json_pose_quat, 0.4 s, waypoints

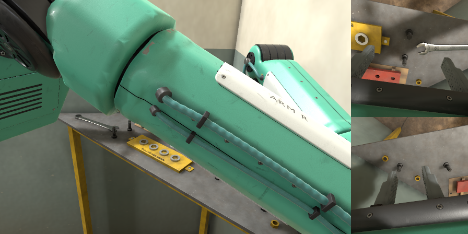R 454 -345 1057, -1 0 -100, 0 100 0, 40. L 487 202 1001, -1 1 -100, 0 100 1, 110. Base. Camera -83 -532 1403, 71 55 -45, 63 -78 4
{"right": {"position": [0.454, -0.345, 1.057], "rotation": [0.005, 0.001, -1.000, -0.001], "gripper": 0.040}, "left": {"position": [0.487, 0.202, 1.001], "rotation": [0.003, 0.000, -1.000, -0.003], "gripper": 0.110}, "base": [0.000, 0.000, 0.000]}

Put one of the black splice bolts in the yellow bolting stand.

{"right": {"position": [0.530, -0.250, 0.957], "rotation": [0.002, 0.000, -1.000, -0.001]}, "left": {"position": [0.487, 0.203, 1.001]}}
